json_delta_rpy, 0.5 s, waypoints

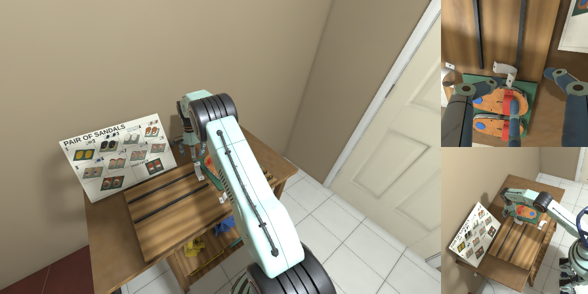R 518 -299 120, -10 6 -99, 71 -70 -11, 69, tips 0 -32 147, 55 32 146, -28 16 146. Base. Camera 23 142 737, 46 -61 -65, -80 -60 0

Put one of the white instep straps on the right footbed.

{"arm": {"position": {"x": 2.7, "y": -5.6, "z": -11.9}, "rotation": {"roll": -4.0, "pitch": 5.5, "yaw": -32.1}, "thumb": {"thumb_x": 0.0, "thumb_y": 0.5, "thumb_z": 0.0}, "index": {"index_x": -0.6, "index_y": 0.4, "index_z": 0.3}, "middle": {"middle_x": 0.4, "middle_y": -0.4, "middle_z": -0.1}}, "base": {"forward": 0.0, "left": 0.1, "turn_left": 0.0}}
